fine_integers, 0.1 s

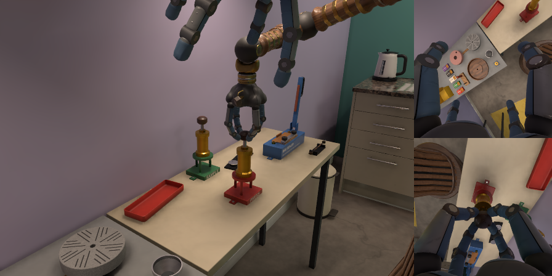R 548 -15 240, 0 0 -100, 80 -60 0, 34, tips 0 -26 178, 27 0 178, 0 27 178, -27 0 178. L 398 473 586, 43 -4 -90, -7 -100 1, 195, tips 0 110 179, 110 0 179, 0 -110 179, -110 0 179. Base. Camera 169 958 627, 44 -82 -36, -88 -47 -1
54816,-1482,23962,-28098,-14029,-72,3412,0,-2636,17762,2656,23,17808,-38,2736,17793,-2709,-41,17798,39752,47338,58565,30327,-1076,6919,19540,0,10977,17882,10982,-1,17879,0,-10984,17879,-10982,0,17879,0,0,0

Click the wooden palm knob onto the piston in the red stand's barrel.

54777,-1514,23407,-28100,-14026,-87,1914,0,-925,16864,-133,-67,16215,-12,45,16298,-1,-17,16299,39721,47336,58571,30332,-1079,6928,19540,0,10978,17881,10987,-1,17877,0,-10987,17877,-10987,0,17877,1,-5,-1
